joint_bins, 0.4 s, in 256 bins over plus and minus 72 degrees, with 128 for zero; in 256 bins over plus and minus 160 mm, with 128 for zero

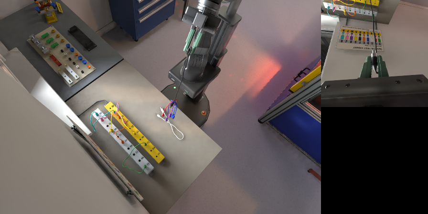R joints -39 -3 50 -14 95 17, 404 128 762, 62 18 -77, -28 96 1, 13. Torso joints 507. Base. Camera 808 355 1302, -31 -25 -92, -71 71 5

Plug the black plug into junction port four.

156 126 127 132 135 124 0 128 128 128 128
